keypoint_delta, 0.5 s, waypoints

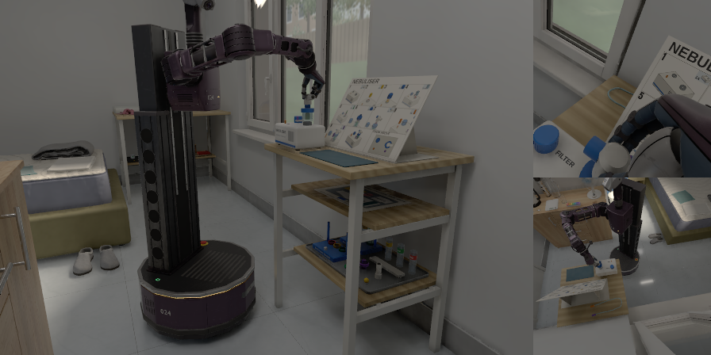R 161 44 1428, -19 94 29, 84 1 54, 22, tips 13 18 105, 20 53 105, 5 52 106, -8 36 47, -18 35 43. Base. Camera 1024, 0 25 97, 100 1 0

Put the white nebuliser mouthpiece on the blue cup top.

R500505500512501508487501492t501523493i499490497m499487494r500500500l500500500 B500500500
